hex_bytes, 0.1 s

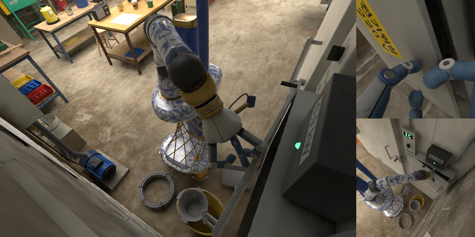R 103 420 193, 46 75 -47, -17 -44 -88, 9, tips 0 0 147, 17 10 109, -16 10 109. Camera 1708, -10 77 63, 99 13 0

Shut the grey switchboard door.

83782483181C81A7F0EE8800800800800800800800800800
